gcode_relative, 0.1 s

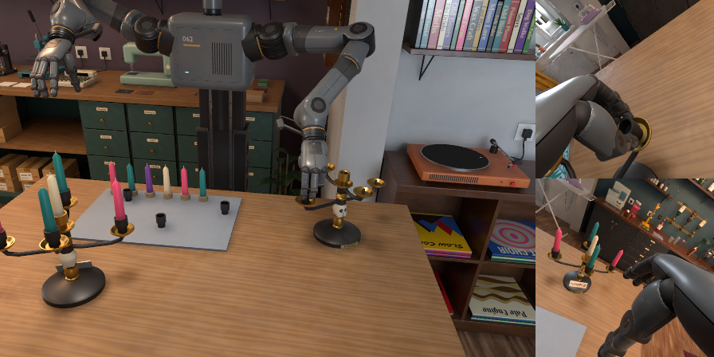R 522 -298 1255, 15 13 -98, 99 -8 14, 96, tips 17 -13 122, 29 106 123, 6 107 125, -18 107 121. L 577 365 1036, 1 -1 -100, -99 -17 -1, 19, tips 16 -26 124, 25 -62 125, 6 -60 124, -14 -43 57. Camera 1568 350 1557, -89 -8 -44, -11 99 3

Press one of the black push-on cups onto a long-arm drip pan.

T1 G91 G1 X-0.1 Y-0.1 Z0.0
T2 G91 G1 X-1.1 Y-0.7 Z-0.1 A0.0 B0.0 C0.0 S3.6
